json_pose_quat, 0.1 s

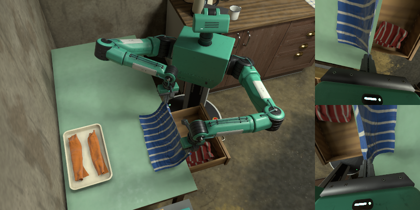R 383 -110 945, 10 -4 -99, 62 -78 9, 2. L 640 101 944, 1 -11 -99, -63 77 -9, 2. Base. Camera 1273 153 2139, -57 -20 -80, -36 93 2
{"right": {"position": [0.383, -0.110, 0.945], "rotation": [0.035, 0.942, 0.332, 0.039], "gripper": 0.002}, "left": {"position": [0.640, 0.101, 0.944], "rotation": [0.015, 0.335, -0.940, 0.055], "gripper": 0.002}, "base": [0.000, 0.000, 0.000]}

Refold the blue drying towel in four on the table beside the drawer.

{"right": {"position": [0.383, -0.111, 0.939], "rotation": [0.024, 0.942, 0.332, 0.035]}, "left": {"position": [0.642, 0.098, 0.939], "rotation": [0.019, 0.336, -0.941, 0.039], "gripper": 0.003}}
